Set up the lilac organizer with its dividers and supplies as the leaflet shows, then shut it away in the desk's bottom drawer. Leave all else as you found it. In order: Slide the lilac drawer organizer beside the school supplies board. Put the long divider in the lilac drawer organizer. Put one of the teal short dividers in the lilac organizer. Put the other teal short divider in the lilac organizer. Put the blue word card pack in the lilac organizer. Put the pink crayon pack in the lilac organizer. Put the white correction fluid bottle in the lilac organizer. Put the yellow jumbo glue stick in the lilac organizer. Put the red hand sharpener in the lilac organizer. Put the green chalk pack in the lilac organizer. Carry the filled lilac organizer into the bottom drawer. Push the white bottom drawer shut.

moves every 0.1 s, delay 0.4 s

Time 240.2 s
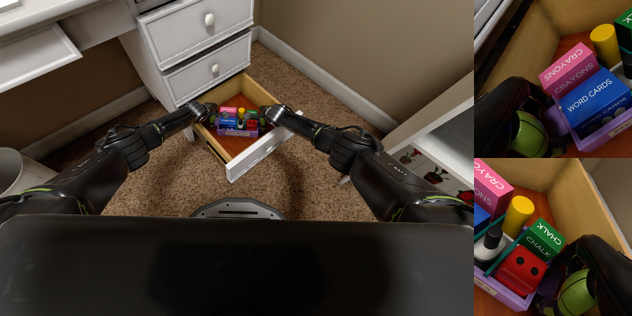C565 R523685379496600500494500600029t515516624i515575625m506545563r490543556l478542551e564600298 L471687381505600499485500401028t516481624i515422625m506455562r490457556l478458551e432601300 E501565

hold
hold
R500498500t499521496 L499498500
R500499500 L499499500
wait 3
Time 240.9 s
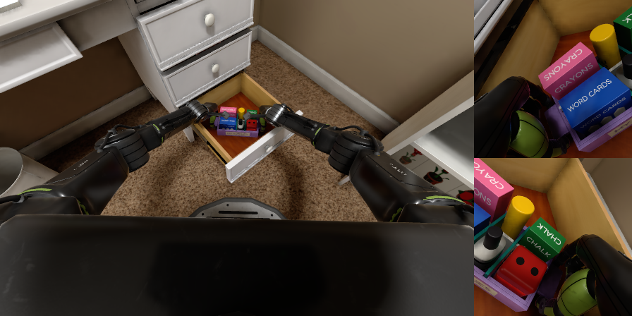C565 R523685379496600500494500600029t515516624i515575625m506545563r490543556l478542551e564600298 L471686381505600499485500401028t515481624i515422625m506455562r490457556l478458551e432601300 E501565

R501499500
R501501500
hold
hold
hold
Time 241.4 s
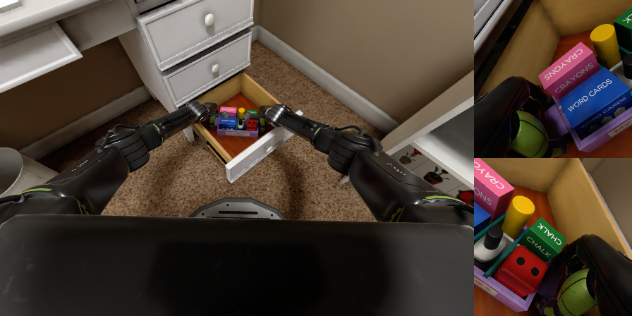C565 R523686379496600500494499600029t515516624i515575625m506545563r490543556l478542551e563600298 L471687381505600499484500401028t516481624i515422625m506455562r490457556l478458551e432601300 E501565

R500498500 L500498500
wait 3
R500499500t499513498i501488498 L500499499t500487498i501512499
Rt500502500i500498500 Lt500498500i500502500
Rt500498500i500502500 Lt500502500i500498500
Rt500496500i500504500 L500499500t500504500i500497500
Rt500493500i500508500m500500502r500499501l500499501 Lt500509500i500493500m500500502r500501501l500501501
Rt500493500i500508500m500499506r500499502l500500503 Lt499509500m500501506r500501502l500500503
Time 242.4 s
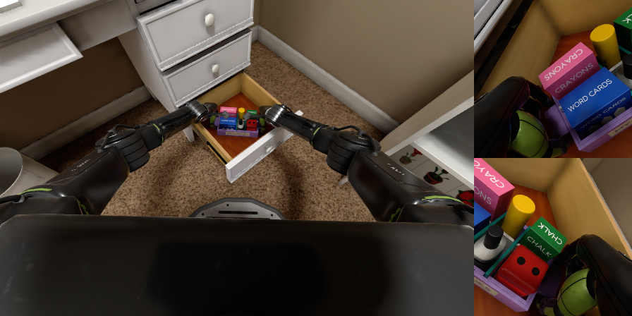C565 R523686380496600500494499600028t515517624i515574625m506545563r490543556l478542551e562600298 L471687381505600499485500401028t516482624i515422625m506455562r490457556l478458551e432601300 E501565

Rt500497500r500498506l501498505 Lt499505500i500498500m500502507r500502506l501502505
Rm500500506r500499504l500499503 Lt500501500m500501507r500501504l501501503
R500496499m500500506l501498505 L500496499m500500506r500503504l501502504
R500489499r500498503 L500489499r500502503
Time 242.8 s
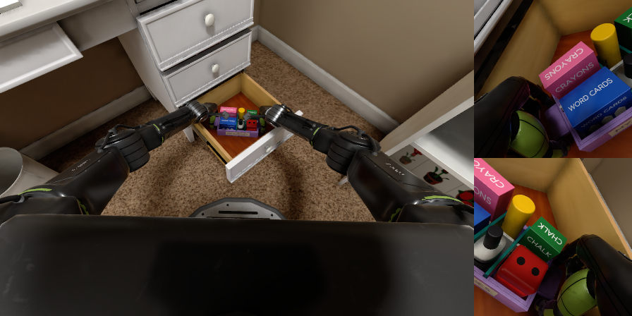C565 R523686380496600500494499600033t515513624i515577625m506545563r490543556l478542551e563600298 L471687381505600499485500401033t516485625i515419625m506455563r490457556l478458551e432601300 E501565

R500480499r500498503 L500481499r500501503l501501503
R499472500m500500501r500499503l500500502 L500473500m500500501
R500466500 L500466500r500500502
R500457500r500501502 L500458499r500500502l500500501
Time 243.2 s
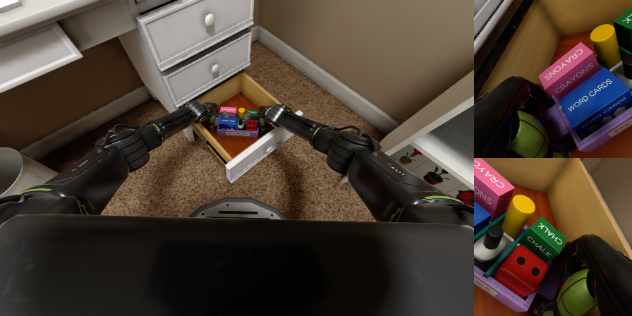C565 R523686380496600500494499600040t515509624i515584625m506544570r490541561l478540555e563600298 L471686381505600499485500401040t515491625i515415625m506457571r490459561l478460556e432601300 E501565

R500450499e524480506 L500451499r500499501
R499447499 L500448499r500499501
R501451492500500500500 L499451493500499500500e478483503
R507462477502501499500 L497461478502498501500e472489494
